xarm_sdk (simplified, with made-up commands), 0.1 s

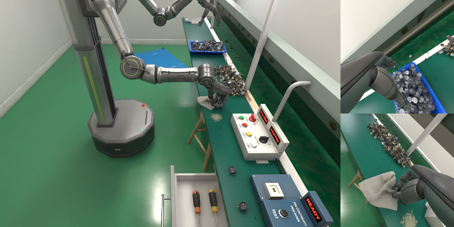R 663 -442 768, 0 0 -100, 85 52 0, 0, tips 19 49 148, 24 65 148, 3 58 149, -15 57 145, -33 60 130. L 729 266 976, 0 0 -100, -100 0 0, 114, tips 18 13 147, 25 -124 148, 5 -124 149, -15 -125 145, -33 -123 122. Camera 396 -1269 1411, 2 75 -66, 100 -2 1
right.set_servo_cartesian([663.1, -441.7, 767.7, 179.9, 0.0, 121.5])
right.set_gripper_position(0)
right.move_thumb(19.0, 49.2, 147.8)
right.move_index(24.0, 64.6, 147.8)
right.move_middle(2.6, 57.7, 148.9)
right.move_ring(-14.8, 57.3, 145.0)
right.move_little(-33.0, 60.0, 130.0)
left.set_servo_cartesian([728.9, 265.6, 975.7, 180.0, 0.0, -90.1])
left.set_gripper_position(850)
left.move_thumb(17.9, 12.6, 147.0)
left.move_index(25.1, -124.1, 148.4)
left.move_middle(4.7, -124.5, 149.1)
left.move_ring(-14.9, -125.3, 144.6)
left.move_little(-33.4, -123.0, 122.4)

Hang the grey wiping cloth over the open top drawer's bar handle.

right.set_servo_cartesian([651.5, -449.3, 797.9, 179.6, 0.7, 115.3])
right.move_thumb(22.9, 86.4, 128.5)
right.move_index(23.7, 49.5, 141.4)
right.move_middle(5.8, 47.3, 143.3)
right.move_ring(-14.8, 58.0, 145.0)
right.move_little(-32.9, 60.0, 130.0)
left.set_servo_cartesian([729.5, 264.7, 975.4, 180.0, 0.0, -90.1])
